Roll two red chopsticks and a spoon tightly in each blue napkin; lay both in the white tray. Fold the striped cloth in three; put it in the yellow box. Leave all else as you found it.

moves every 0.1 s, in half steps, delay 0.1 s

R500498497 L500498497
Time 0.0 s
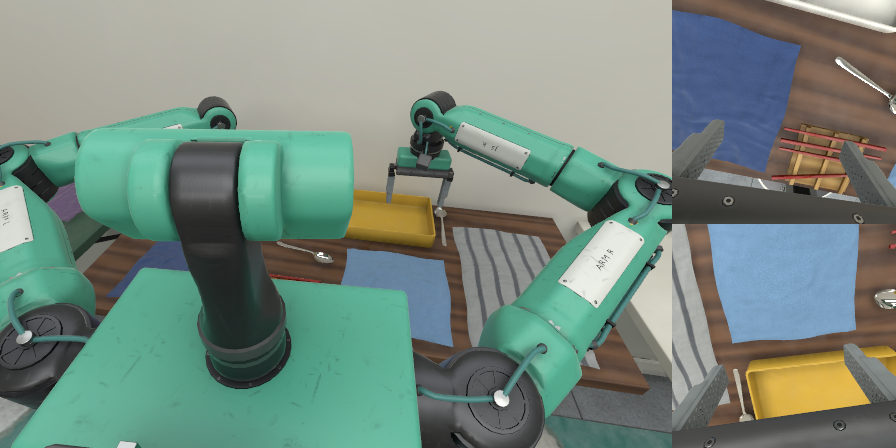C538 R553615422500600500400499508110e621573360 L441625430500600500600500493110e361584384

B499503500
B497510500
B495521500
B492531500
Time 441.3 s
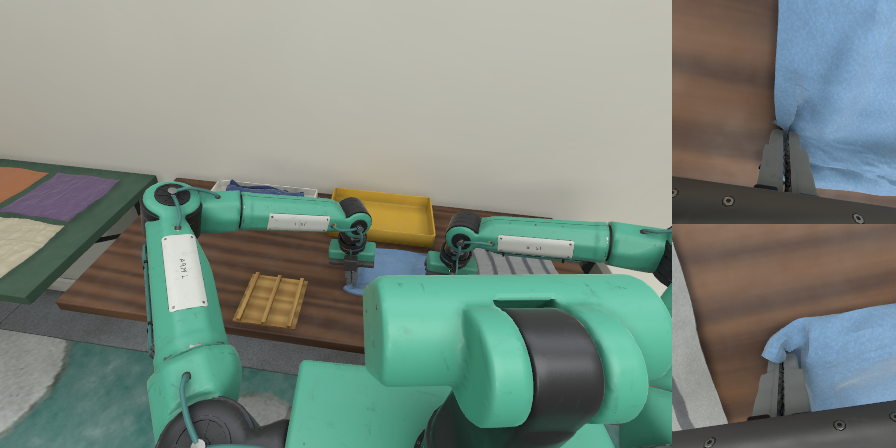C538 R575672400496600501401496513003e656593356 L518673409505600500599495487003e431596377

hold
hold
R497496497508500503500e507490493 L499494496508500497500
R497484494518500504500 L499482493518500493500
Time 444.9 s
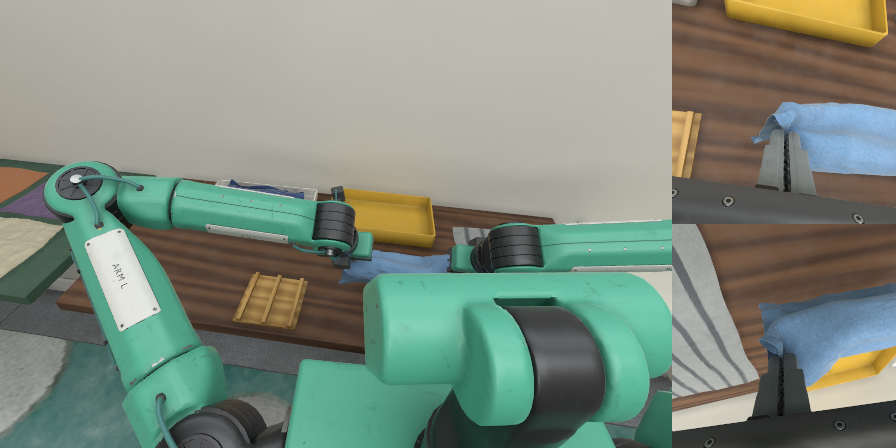C538 R573633385493582557401488505003e666572336 L516634394521582553597489479003e413577359

R500498500500500500500
R501498499
hold
hold
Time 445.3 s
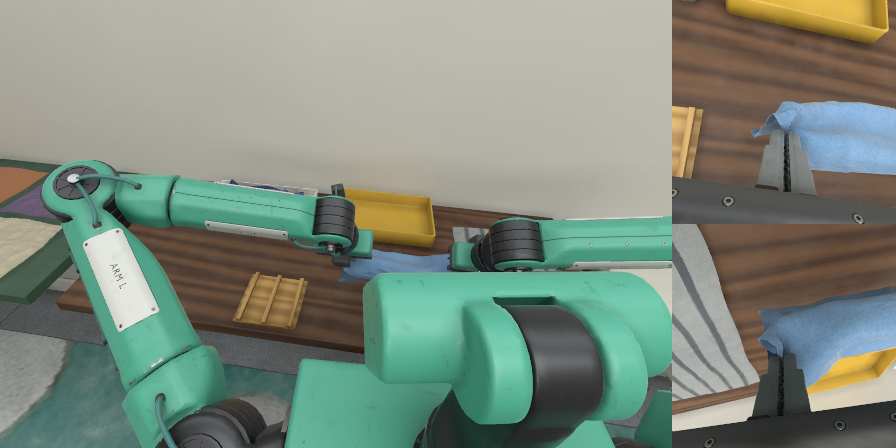C538 R573633385493583555401488505003e666572336 L516633394521583551597488480003e413577359

hold
hold
hold
hold
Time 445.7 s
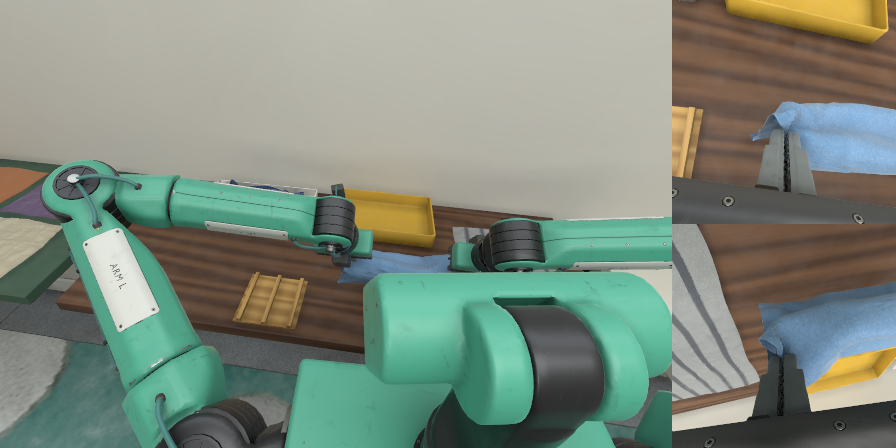C538 R573633385493583555401488505003e666572336 L516633394521583551597488480003e413577359

hold
hold
hold
R500502497493500501500 L501502499493500501500
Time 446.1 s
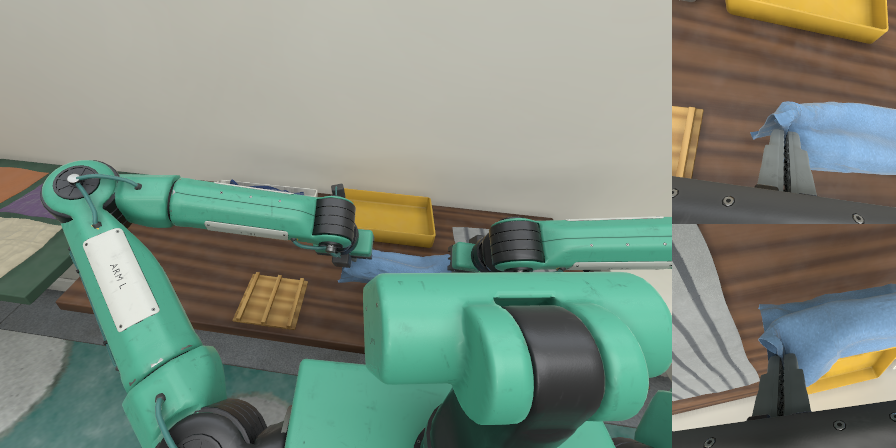C538 R573633385493583555401488505003e666572336 L516633394521583551597488480003e413577359

R500506497484500501500 L500506500484500501500
R500508500480500503500 L500508500480500503500
R500510500477500503500 L499508499479500504500
R500512500476500504500 L500508497477500503500
